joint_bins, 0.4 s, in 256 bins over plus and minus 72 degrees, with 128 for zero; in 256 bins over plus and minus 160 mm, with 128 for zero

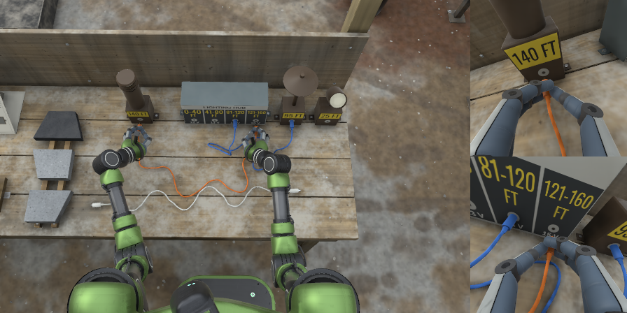R joints -4 12 90 38 -63 47, 717 -121 49, 87 -1 -50, 18 -93 33, 0, tips 0 -10 145, 12 1 144, -12 14 147. L joints 20 17 84 50 -79 27, 720 320 50, 87 -1 -50, -19 -93 -32, 0, tips 0 10 145, 12 -1 144, -12 -14 147. Torso joints 568. Base. Camera 64 -35 1485, 36 -1 -93, 0 -100 1

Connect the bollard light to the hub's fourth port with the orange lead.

128 132 124 127 128 129 0 128 132 126 128 125 127 128 125 127 127 131 124 128 129 127 1 128 123 126 128 131 127 128 131 126 128 128 128 128
